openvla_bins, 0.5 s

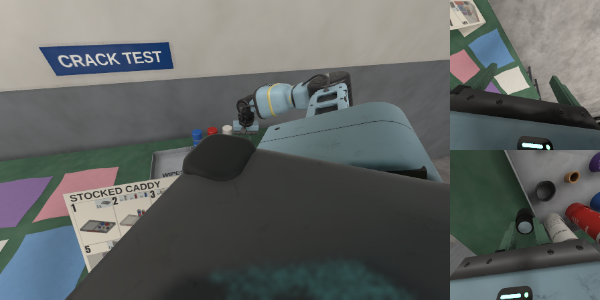R 93 -31 833, 0 74 67, -100 0 0, 33. L -577 201 49, 0 75 66, -45 59 -67, 110. Base. Head -63 41. Camera 646, 0 -75 -66

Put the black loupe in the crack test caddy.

83 156 115 127 101 103 1 128 128 128 128 128 128 255 128 128 128 128 128
